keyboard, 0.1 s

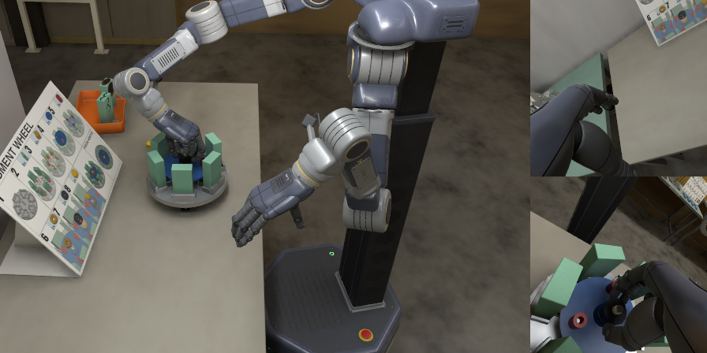R -175 863 1107, 0 100 0, 99 0 -14, 34, tips 15 21 124, 24 70 126, 6 70 125, -10 40 66, -22 39 59. L 33 713 703, 0 100 0, 98 0 22, 96, tips 15 12 123, 21 -106 124, 4 -106 125, -13 -107 122, -28 -104 102. Base. Camera 987, 2 64 77, 100 -4 0

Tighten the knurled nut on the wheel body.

R> r1 e4 x2 thumb 0 -2 0 index 0 2 0 middle 0 -1 0
